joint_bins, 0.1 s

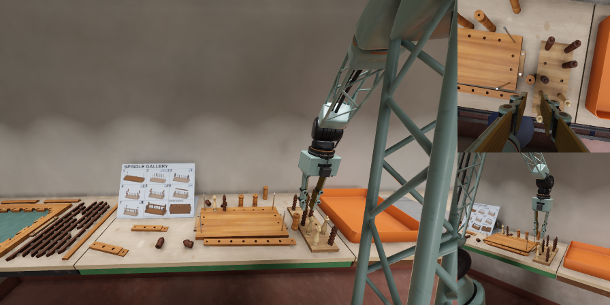R joints 40 13 121 2 46 -22, 464 -354 1033, 2 2 -100, -33 -94 -2, 32. Torso joints 11. Base. Head -21 20. Camera 67 177 1482, 88 -34 -34, -36 -93 0

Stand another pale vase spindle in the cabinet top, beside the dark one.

130 129 129 128 126 126 46 128 128 128 128 128 128
